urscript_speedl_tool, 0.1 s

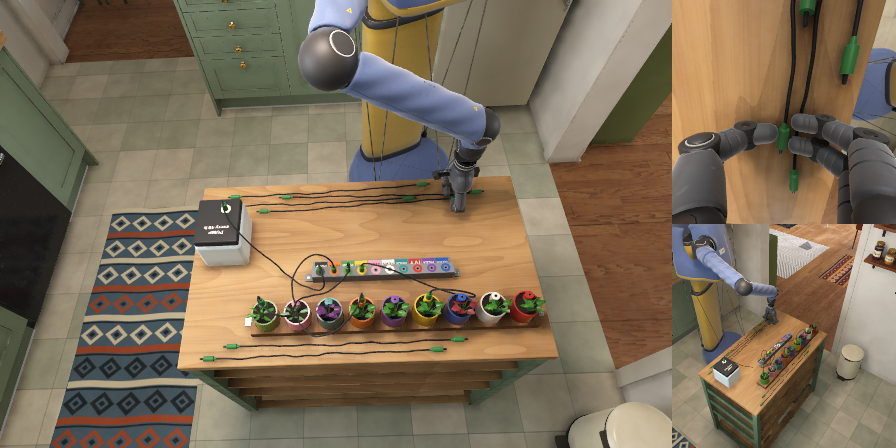R 313 1186 767, -1 100 1, -5 -1 100, 13, tips 0 -18 158, 15 17 159, -15 16 160. Base. Camera 2071, -4 87 50, 100 4 0

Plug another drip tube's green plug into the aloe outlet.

speedl(in_tool([0.000, 0.000, 0.000, 0.00, 0.00, 0.00]), a=5)
rq_move(229)
set_thumb([0.000, 0.000, 0.000])
set_index([0.000, 0.000, 0.000])
set_middle([0.000, 0.000, 0.000])
set_base([0.000, 0.000, 0.00])
